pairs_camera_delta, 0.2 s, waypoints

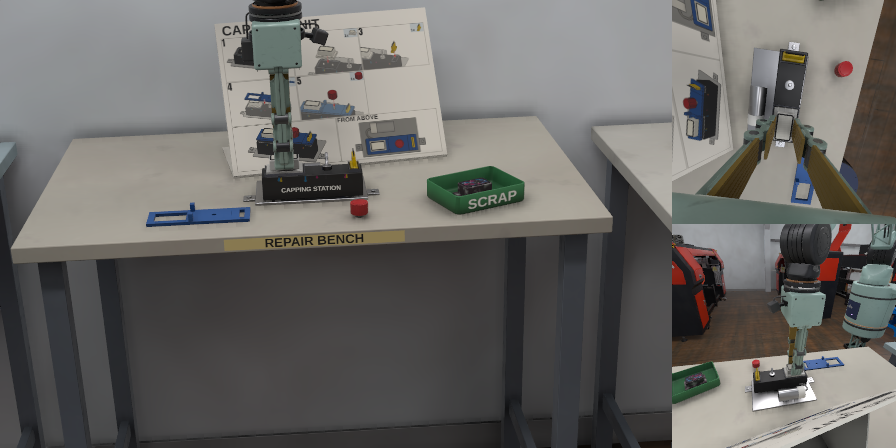R -92 -127 1978, 4 93 37, 5 37 -93, 30. Camera 702, -4 -93 -37

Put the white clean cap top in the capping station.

position x=+0 y=+1 z=+0 rotation rx=+0.1 ry=+0.0 rz=-0.1 grip=+17
